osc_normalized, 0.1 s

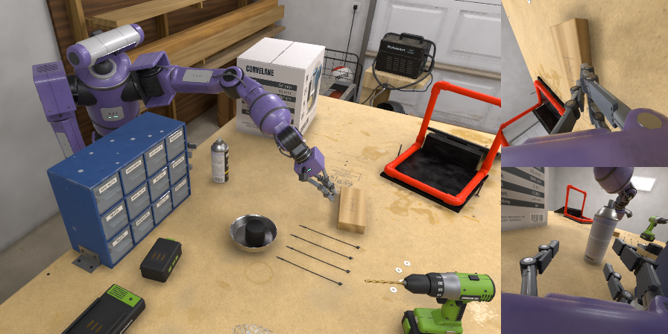R 382 277 84, 33 94 -2, 94 -33 0, 96. L 730 706 76, 30 58 -76, -31 -69 -65, 2. Camera 1637 108 895, -78 26 -57, 30 96 3

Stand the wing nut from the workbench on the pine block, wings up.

[-0.001, 0.001, 0.000, 0.000, 0.000, 0.000, -0.49, 0.036, 0.048, 0.002, 0.013, 0.002, -0.107, 1.00]
